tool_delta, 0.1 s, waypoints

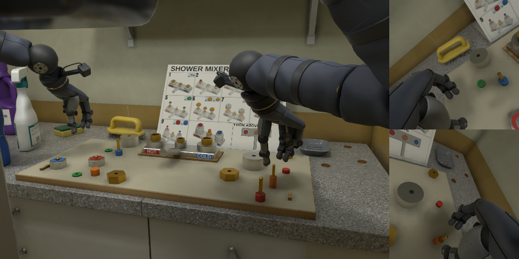R 174 243 666, -1 100 0, 82 1 58, 36, tips 15 22 124, 24 72 125, 6 73 125, -10 40 66, -21 39 60. L -336 225 897, 0 100 0, -21 0 -98, 43, tips 15 -18 125, 23 -76 126, 6 -76 125, -10 -40 66, -21 -39 59. Camera 335, 0 26 97, 100 1 0

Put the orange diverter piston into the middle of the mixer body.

R501500507499500499493t500505500i500495500m500496500r500500500l499500500 L500500499500500500500t500501500i500500500m500500500r500500501l499501501
